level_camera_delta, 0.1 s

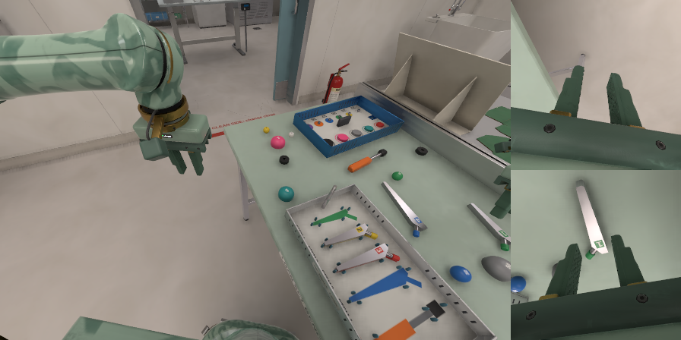R 604 399 208, 4 94 -35, 99 0 12, 35. L -138 294 255, 1 100 0, -99 0 11, 28. Base. Camera 456, 0 76 65, 100 0 0

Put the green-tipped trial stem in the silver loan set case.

R499504502500500500500 L500500500 B500500500
